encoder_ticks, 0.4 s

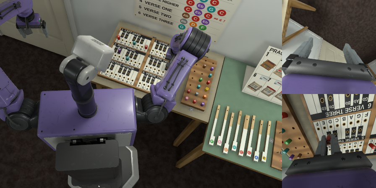R joints 149 26 -17 114 -15 -36 27, 418 -418 94, 0 -1 -100, 41 91 -1, 15. L joints 151 25 16 97 -12 -74 40, 521 271 254, 0 0 -100, 0 100 0, 94. Torso joints 735. Base. Camera -269 -92 1290, 40 -11 -91, -8 -99 8
3743,2339,1856,3341,1873,1642,2350,15,3770,2327,2230,3149,1911,1202,2507,94,735,0,0,2048

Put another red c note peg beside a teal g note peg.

3676,2199,2008,3333,1954,1652,2470,8,3770,2327,2230,3149,1911,1202,2507,94,735,0,0,2048
